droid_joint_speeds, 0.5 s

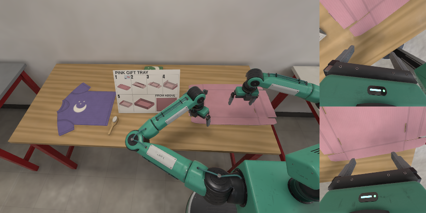R joints 98 15 -84 92 98 -98 78, 559 18 954, 0 0 -100, 0 -100 0, 110. L joints 71 62 -55 123 102 -101 19, 455 263 927, -6 -22 -97, -67 -71 20, 110. Torso joints 494. Base. Camera -63 437 1777, 58 6 -81, 5 -100 -4

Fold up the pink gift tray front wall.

[0.01, 0.00, 0.01, -0.01, 0.01, -0.01, 0.00, 0.00, 0.49, -0.08, -0.49, -0.02, 0.02, 0.02, -0.03, 0.00, -0.011, 0.000, 0.000, 0.000]
